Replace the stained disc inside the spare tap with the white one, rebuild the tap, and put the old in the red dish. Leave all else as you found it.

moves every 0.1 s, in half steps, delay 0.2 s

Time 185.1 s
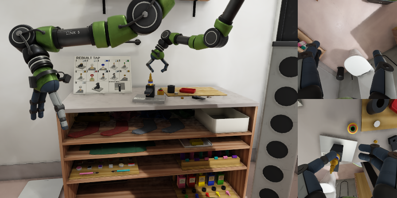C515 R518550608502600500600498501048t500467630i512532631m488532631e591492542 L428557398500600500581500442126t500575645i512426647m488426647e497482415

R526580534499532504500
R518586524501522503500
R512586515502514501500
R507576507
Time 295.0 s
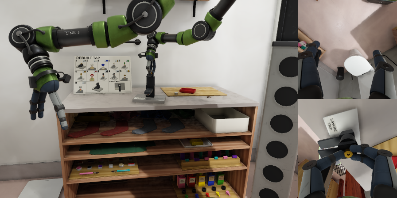C515 R503547585500600500523501597011t500485629i512514630m488514631e575482548 L427557398500600500581500442126t500575645i512426647m488426647e497482415

R502496501500606500500t500506498i500495499m500494498
R503496499500616500500i500494498
R503496499501618503500t500508497i500493498m500492497
R503498499501620503500t500509495i500493497m500492496
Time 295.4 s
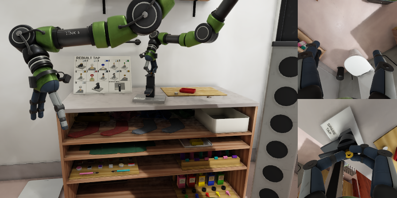C515 R503547586501600500564500577007t500488627i512512629m488513629e582488542 L428557398500600500581500442126t500575645i512426647m488426647e498482415

R502498501501620503500t500506497i500494498m500494497
R502498501502618501500t500503499i500496499m500496498
R502498501502610501500
R502498501502596501500t500501500i500498499m500497499
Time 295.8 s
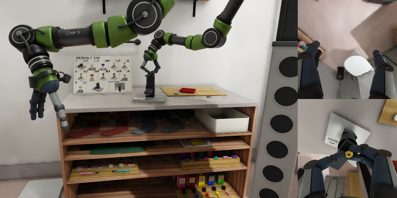C515 R503547586501600500598499518007t500488627i512512630m488513630e589494534 L428557398500600500581500442126t500575645i512426647m488426647e497482415

R502500501501570503500t500501500i500499499m500499499
Rt500501500i500500499m500500499
R503500499t500499500i500502500m500501500
Rt500498500i500503500m500502500
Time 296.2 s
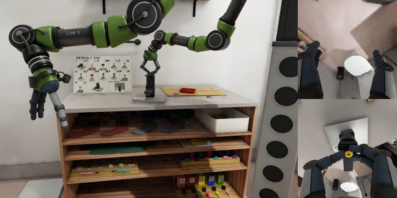C515 R503547586500600500594500467008t500487628i512512630m488513631e591496531 L428557398500600500581500442126t500575645i512426647m488426647e497482415

Rt500496499i500504500m500503500
hold
hold
hold
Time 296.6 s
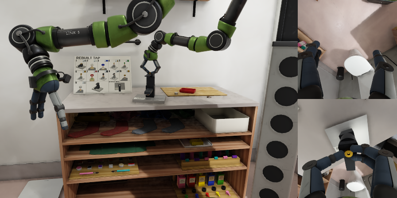C515 R503547586500600500593500464015t500484628i512516630m488516631e591496530 L428557398500600500581500442126t500575645i512426647m488426647e497482415

hold
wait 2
R504498501
hold
hold
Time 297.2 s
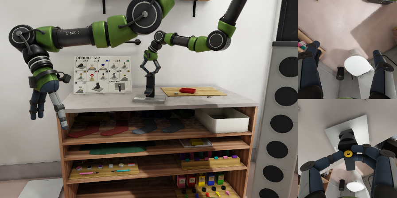C515 R503547586500600500593500464016t500483627i512517630m488517631e591496530 L428557398500600500581500442126t500575645i512426647m488426647e497482415

hold
R503498499500460500500t500499501m500501500
R503498499500420500500
R502498501500390500500i500501501
R502500501500380500500t500499501
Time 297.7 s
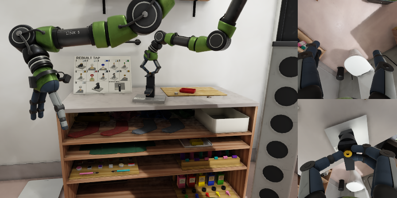C515 R504547586500600500597500474017t500483628i512517630m488517631e591495532 L428557398500600500581500442126t500575645i512426647m488426647e497482415

R502498501499378502500
R501498498499376502500t500499501
R503498499499376502500
R503500499499376502500t500503501i500496500m500496500
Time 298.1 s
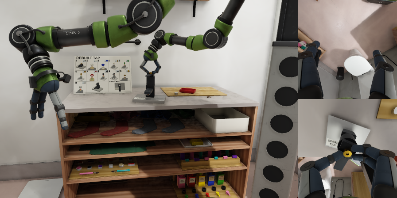C515 R504547586501600500592499540018t500482628i512517630m488518631e586491539 L428557398500600500581500442126t500575645i512426647m488426647e497482415

R503500499499376502500t500504501i500495500m500495500
R503500499497386501500t500500501i500499500m500499500
R503500499497440501500t500508495i500494497m500494497
R504500501498504499500t500515489i500489493m500489493
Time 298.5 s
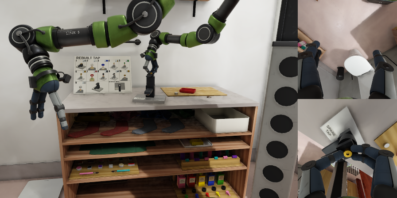C515 R503546586500600501543499590012t500485629i512514630m488514631e576484547 L428557398500600500581500442126t500575645i512426647m488426647e497482415

R504498501500562500500t500516488i500488493m500488493
R503498499500596500500t500512493i500491496m500488495
R503498499500612500500t500507497i500493498m500491497
R503498499499618502500t500506498i500495498m500492497
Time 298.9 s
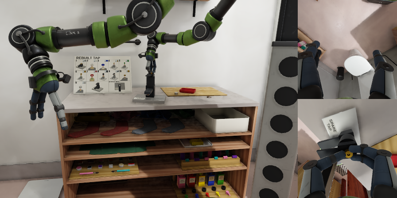C515 R504547586500600500544500590007t500488626i512512629m488513629e579486545 L427557398501600500581500442126t500575645i512426647m488426647e498482415

R502498501499620502500t500507497i500494497m500492496
R500498500501620503500t500506497i500496497m500493496
R500498500501620503500t500503499i500498499m500495498
R502498501501616503500
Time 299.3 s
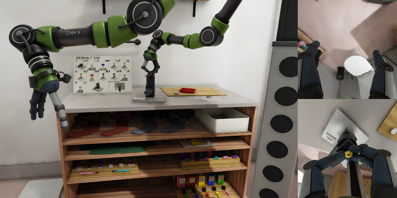C515 R504547586501600500590499543007t500488628i512511629m488513630e587492537 L428557398500600500581500442126t500575645i512426647m488426647e497482415

R502498501501604503500
R502500501502582504500t500502499i500498499m500497498
R502500501502534501500t500501499i500499499m500499499
R501500498502480501500t500499500i500501500m500501500
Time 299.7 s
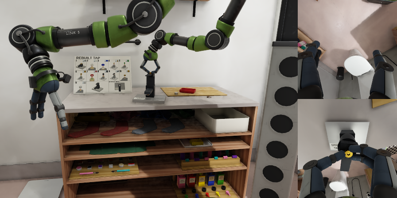C515 R503547586501600499598499480008t500487628i512512630m488513631e591495531 L428557398500600500581500442126t500575645i512426647m488426647e497482415

R503500499500432500500t500498500i500502500m500502500
R503500499500402500500t500497500i500504500m500504500
R503498499499388502500t500497500
R503498499499382502500t500497500
